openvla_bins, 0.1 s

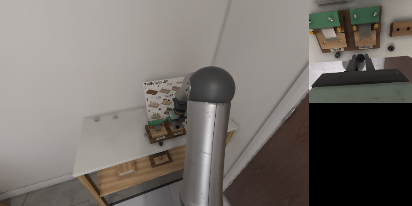R 142 146 774, 0 80 60, 95 -18 24, 25. Base. Camera 677, 0 -81 -59

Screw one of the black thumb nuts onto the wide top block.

112 123 133 128 128 128 33 128 128 128
